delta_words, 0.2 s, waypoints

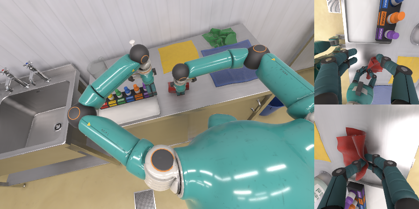R -3 710 509, -6 95 30, 17 30 -94, 0, tips 0 -9 145, 12 2 146, -12 2 146. L -136 601 463, -2 100 9, -19 -9 98, 44, tips 0 31 145, 12 -30 147, -12 -30 147. Base. Camera 1665, -15 85 51, 98 18 0

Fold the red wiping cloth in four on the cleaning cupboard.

R right 4 down 10 near 17 tipaway 1 open 1t500524486i500482490m500481489 L right 0 close 1t500500500i500500500m500500500 B500500500
